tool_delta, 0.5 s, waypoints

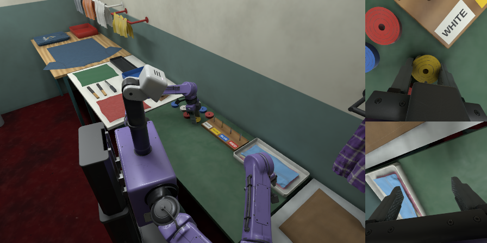R 281 773 519, 28 94 20, -85 34 -41, 93. L 54 871 1087, 19 98 -8, -40 0 -91, 49. Base. Camera 887, -2 63 78, 100 3 0

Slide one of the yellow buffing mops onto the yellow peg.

L500500499500500500499 B500500500
